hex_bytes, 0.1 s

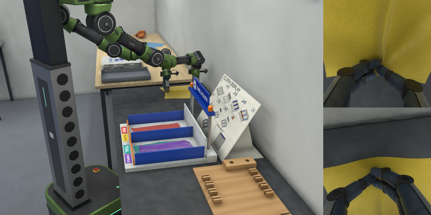R 215 772 2055, 2 100 -1, 15 -1 -99, 0, tips 0 -11 143, 12 -3 144, -12 -3 144. L 19 777 2029, 0 100 1, 14 1 -99, 0, tips 0 7 144, 12 -4 146, -12 -8 144. Base. Camera 795, -1 41 91, 100 2 0

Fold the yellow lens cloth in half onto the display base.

7FC8027E58047F3802FFF8007D482280084C82280084B8207E97FA7E0800800800FF8800800800800800800800800800800800800
